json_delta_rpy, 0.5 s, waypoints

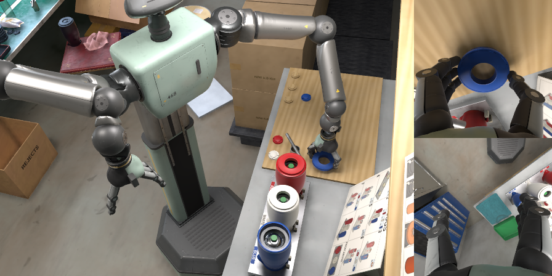R 384 -349 1368, -1 0 -100, 0 100 0, 126, tips 0 -75 145, 23 74 147, 0 74 147, -23 74 147. L 415 425 833, 0 0 -100, 100 9 0, 91, tips 0 56 145, 23 -48 147, 0 -53 146, -23 -48 147. Base. Camera 1053 -482 2300, -56 32 -76, 62 78 -12

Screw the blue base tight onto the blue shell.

{"right": {"position": {"x": -0.7, "y": 0.0, "z": -0.4}, "rotation": {"roll": 0.3, "pitch": -0.5, "yaw": 0.0}, "index": {"index_x": 0.0, "index_y": -0.1, "index_z": 0.0}, "middle": {"middle_x": 0.0, "middle_y": -0.1, "middle_z": 0.0}, "ring": {"ring_x": 0.0, "ring_y": -0.1, "ring_z": 0.0}}, "left": {"position": {"x": 17.3, "y": -26.5, "z": 130.0}, "rotation": {"roll": 0.0, "pitch": -0.1, "yaw": 9.3}, "grip": 0.60, "thumb": {"thumb_x": 0.0, "thumb_y": -26.5, "thumb_z": -1.4}, "index": {"index_x": 0.0, "index_y": 12.2, "index_z": -0.5}, "middle": {"middle_x": 0.0, "middle_y": 17.9, "middle_z": -0.2}, "ring": {"ring_x": 0.0, "ring_y": 13.4, "ring_z": -0.6}}, "base": {"forward": 0.1, "left": -0.7, "turn_left": -0.1}}
